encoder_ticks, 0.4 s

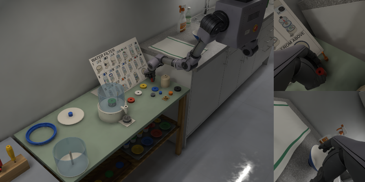R joints -5 15 133 0 -80 0, 443 -351 315, 19 -25 -95, 98 7 18, 96, tips 15 -12 123, 26 105 124, 5 106 125, -16 106 122, -40 102 103. L joints 20 -3 60 15 -50 -15, 556 188 27, -12 -15 -98, -97 21 9, 16, tips 16 -32 124, 22 -63 125, 5 -64 124, -11 -40 62, -27 -37 56. Torso joints 561. Base. Camera -836 1522 1245, 63 -53 -57, -65 -76 -3
1989,2220,3562,2047,1140,2051,96,15,-12,123,26,105,124,5,106,125,-16,106,122,-40,102,103,2272,2014,2727,2221,1477,1876,16,16,-32,124,22,-63,125,5,-64,124,-11,-40,62,-27,-37,56,561,0,0,2048

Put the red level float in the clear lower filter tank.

1989,2220,3562,2047,1140,2051,96,15,-12,123,26,105,124,5,106,125,-16,106,122,-40,102,103,2189,2110,2950,2322,1388,1921,2,17,-50,117,21,-52,122,5,-54,120,-11,-41,58,-27,-38,54,561,0,0,2048
